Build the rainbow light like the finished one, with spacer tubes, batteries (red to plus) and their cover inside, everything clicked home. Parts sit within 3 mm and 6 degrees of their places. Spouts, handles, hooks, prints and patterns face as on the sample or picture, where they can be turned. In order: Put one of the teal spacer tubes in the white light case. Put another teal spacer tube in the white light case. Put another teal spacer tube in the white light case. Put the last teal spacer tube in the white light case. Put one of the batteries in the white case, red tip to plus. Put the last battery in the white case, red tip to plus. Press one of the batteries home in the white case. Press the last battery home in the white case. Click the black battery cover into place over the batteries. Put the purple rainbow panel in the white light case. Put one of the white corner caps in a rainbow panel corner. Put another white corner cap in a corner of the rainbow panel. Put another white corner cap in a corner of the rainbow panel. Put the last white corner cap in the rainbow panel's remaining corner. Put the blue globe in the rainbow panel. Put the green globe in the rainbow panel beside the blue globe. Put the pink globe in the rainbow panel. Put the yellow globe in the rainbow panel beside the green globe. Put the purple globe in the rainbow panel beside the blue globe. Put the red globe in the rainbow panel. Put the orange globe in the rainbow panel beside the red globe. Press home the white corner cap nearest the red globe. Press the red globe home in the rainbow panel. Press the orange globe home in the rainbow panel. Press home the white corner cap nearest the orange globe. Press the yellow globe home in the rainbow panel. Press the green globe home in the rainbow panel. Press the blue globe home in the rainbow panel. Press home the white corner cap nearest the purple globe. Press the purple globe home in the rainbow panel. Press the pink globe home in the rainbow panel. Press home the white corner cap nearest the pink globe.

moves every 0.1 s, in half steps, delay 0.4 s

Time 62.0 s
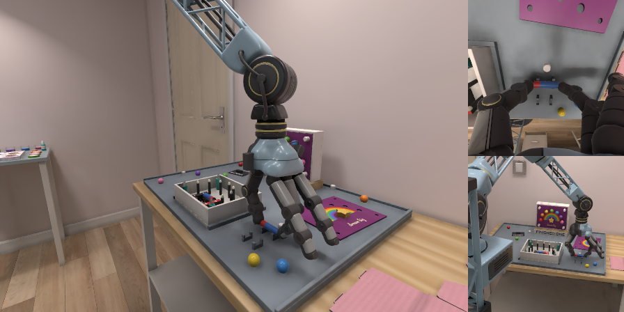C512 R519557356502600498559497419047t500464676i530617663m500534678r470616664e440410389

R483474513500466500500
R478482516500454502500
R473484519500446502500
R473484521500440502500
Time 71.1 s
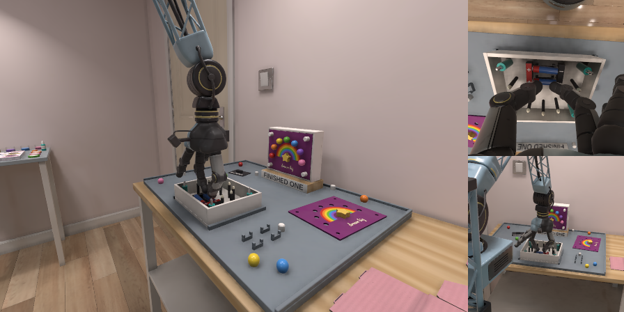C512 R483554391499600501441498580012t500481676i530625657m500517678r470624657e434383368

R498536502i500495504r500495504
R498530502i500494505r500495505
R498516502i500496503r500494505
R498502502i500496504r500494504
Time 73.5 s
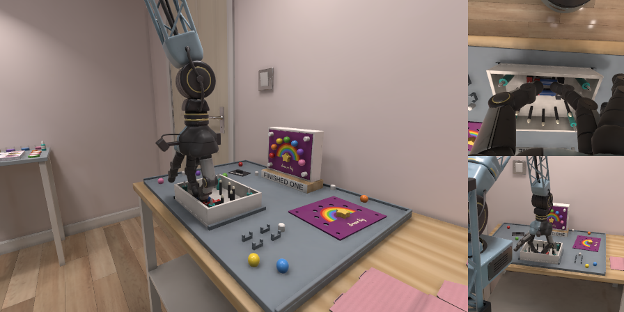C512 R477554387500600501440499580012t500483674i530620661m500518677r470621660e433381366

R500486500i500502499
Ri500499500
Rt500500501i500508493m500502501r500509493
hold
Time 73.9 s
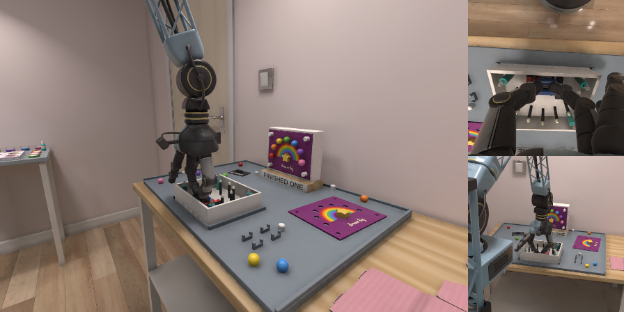C512 R477552387499600501440498580009t500481675i530615665m500514677r470615664e432379365

R500498498t500497501i500508494m500505501r500508494
R500492500t500494500m500507500
R500484500t500491500m500510500r500501499
R502474509500498500500t500490500m500510500
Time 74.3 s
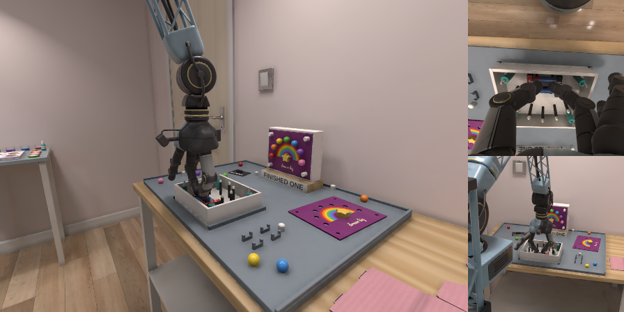C512 R477552387499600502441498580011t500481676i530621659m500515678r470621660e432379365

R506472520
R515478544500496500500r500504497e484496527
R522486566500494500500e489508543
R530494590498492500500r500503497e497522553
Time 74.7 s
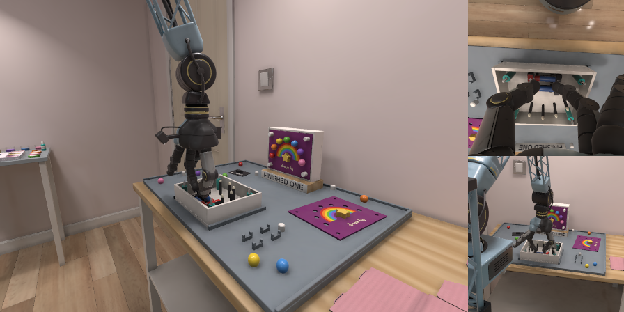C512 R477549388499600502440498580028t500473676i530625657m500525678r470622659e431377364

R535498604498492500500e502532556
R537504612500490500500e503540560
R540506617500490498500e505546560
R540508619500490498500e508552559
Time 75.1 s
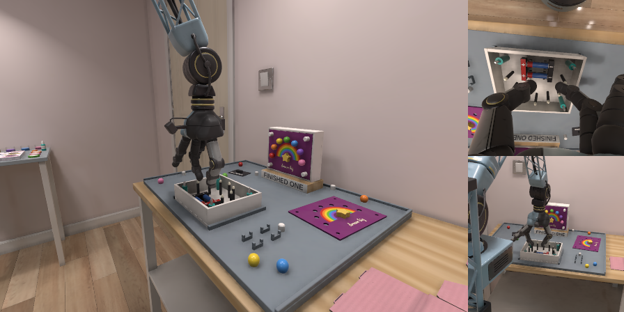C512 R482545400499600501437498578036t500469676i530625657m500529678r470625657e429378371

R540510619500490498500e508556557
R538512617500490500500e509562555
R539512615500490498500e509568555
R539514613502490498500e509572553
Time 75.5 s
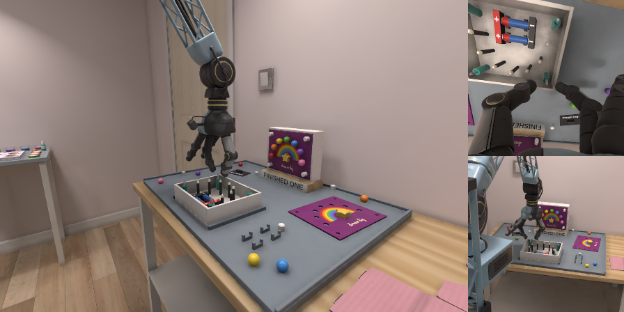C512 R489546423499600500432499573036t500469676i530625657m500529678r470625657e430387383

R537516610502490498500
R535518595500492498500
R527520582500494498500
R520518560502494498500
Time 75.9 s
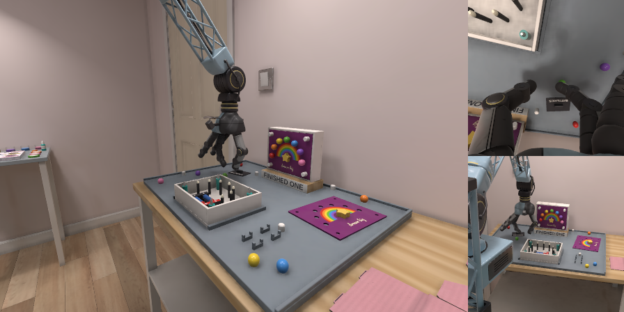C512 R497548447499600500427499568036t500469676i530625657m500529678r470625657e432401394

R513516542
R509514524
R503510513
hold
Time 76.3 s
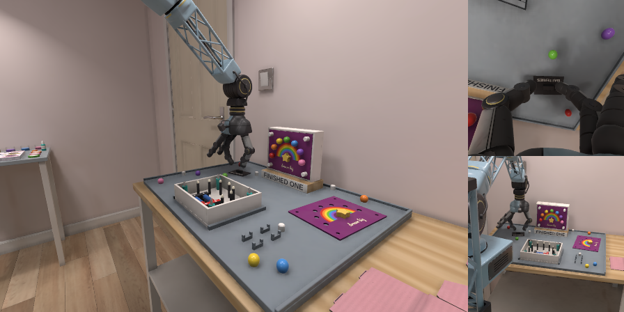C512 R503552464499600500424499565036t500469676i530625657m500529678r470625657e433416403

hold
hold
hold
hold
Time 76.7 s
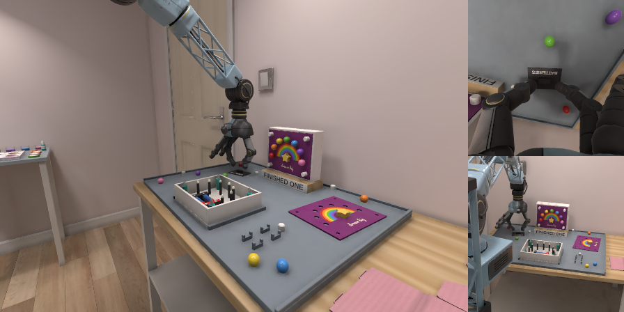C512 R504554468499600501423499564036t500469676i530625657m500529678r470625657e434420404

R502506498500498500500
R504512499
R504518499
R500518500
R498516500
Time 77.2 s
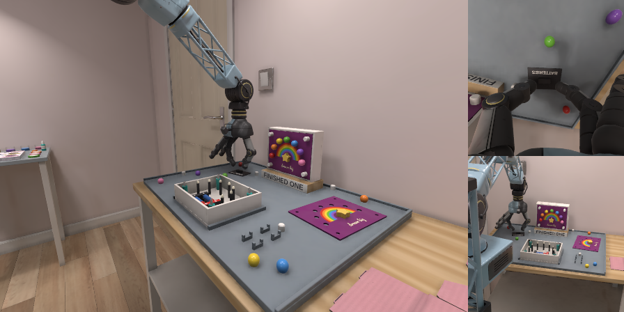C512 R504554468499600501423499564036t500469676i530625657m500529678r470625657e434420404

R500512500
R500508500
R500504498
hold
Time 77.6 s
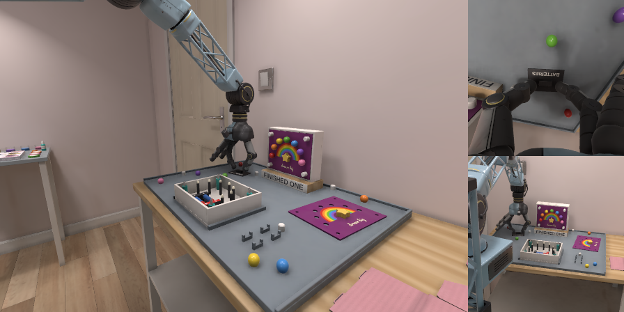C512 R505558468499600501423499563036t500469676i530625657m500529678r470625657e434423404

hold
hold
Rt500504500m500497500
Rt500506500m500495500
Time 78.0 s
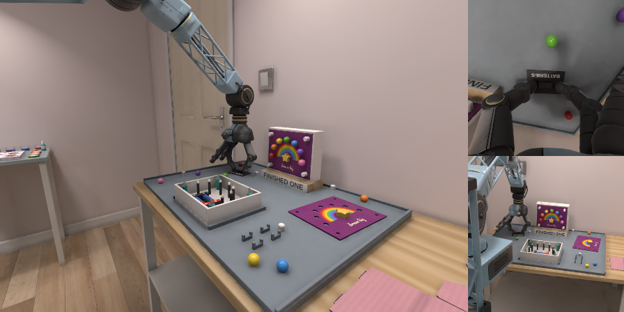C512 R505559468499600501423499563036t500469676i530625657m500529678r470625657e435424404

hold
Rt500506500m500495500
Rt500506500m500501500
Rt500506500m500501500
Rt500502499i500499501m500495499r500498501
Ri500496503m500492498r500494506
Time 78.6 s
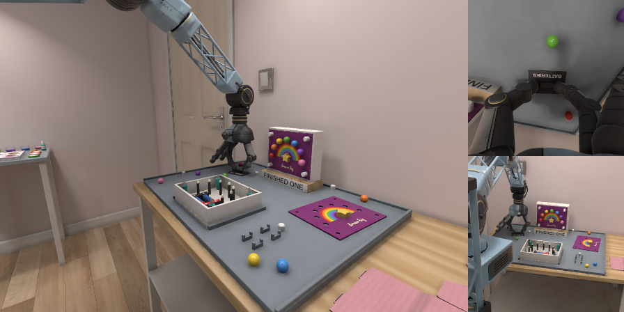C512 R505559468499600501423499563027t500474676i530625657m500525678r470625657e435424404

Rt500501499i500495505m500491498r500493506
Ri500495504m500493498r500493505
R500500500t500503499i500493505m500495499r500493505
R500498500i500494505r500494504
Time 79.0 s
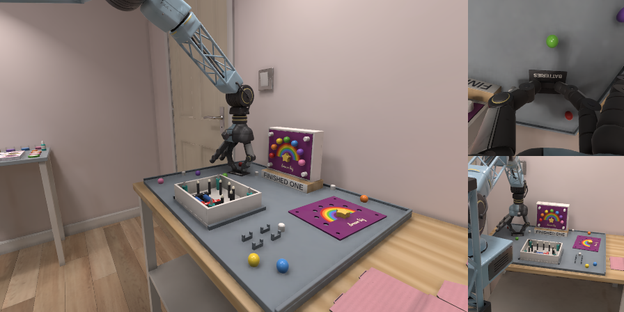C512 R505559468499600501423499563024t500478676i530624657m500525678r470623658e435424404

R500494500i500494505r500496503
R500488500
R499478496i500499500r500498502
R497464487500502500500i500503498
